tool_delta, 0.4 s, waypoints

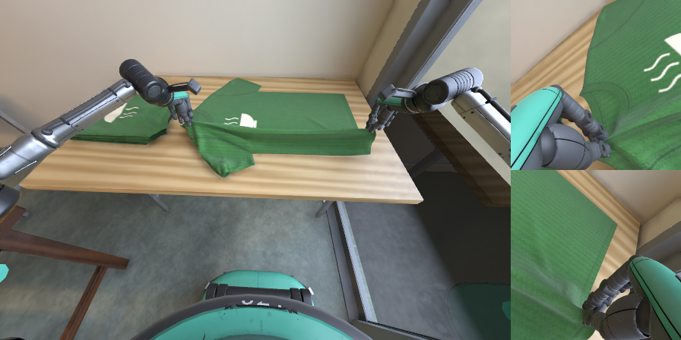R 379 376 439, 1 100 1, 5 -1 100, 0, tips 15 40 125, 22 53 126, 6 54 126, -13 46 122, -27 49 109. L -231 375 477, -1 100 2, 1 2 -100, 0, tips 16 -38 126, 22 -52 126, 9 -52 126, -13 -47 121, -28 -49 109. Base. Head 3 46. Camera 1261, -1 81 58, 100 1 0

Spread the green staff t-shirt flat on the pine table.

R499527468497501500500t506544473i497473486m499486492r500500500l500501500 L500474468503500504500t506453472i496527486m496514492r500500500l500500500 B500500500
